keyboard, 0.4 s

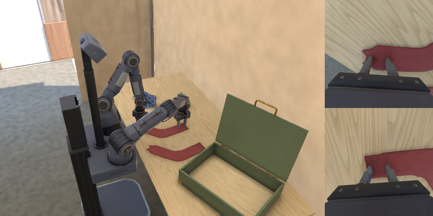R 141 1362 1657, 0 100 0, -90 0 -44, 40. L -158 1363 1666, 0 100 0, 87 0 -50, 40. Base. Camera 1387, 0 59 81, 100 0 0

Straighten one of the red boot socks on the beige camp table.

R> f12 L> f11 s1
